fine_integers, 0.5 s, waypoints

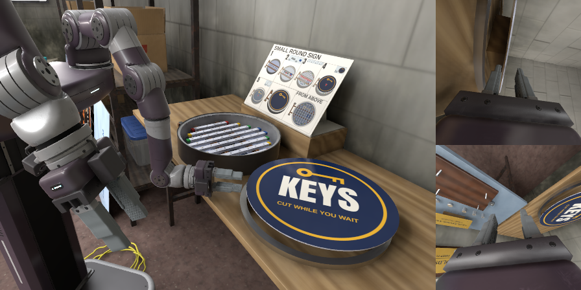R 477 -313 240, 46 5 -89, -9 100 1, 50. L 567 81 69, 100 9 1, -1 0 100, 32. Base. Camera 676 -569 530, -23 86 -46, 96 26 2
47714,-31276,24013,-1204,26638,394,4976,56707,8096,6933,11505,12677,12781,3168,0,0,0

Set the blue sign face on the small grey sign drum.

53601,-40379,27846,-378,26798,139,4976,61781,8655,6245,11492,12806,12716,3168,-41,-14,-6
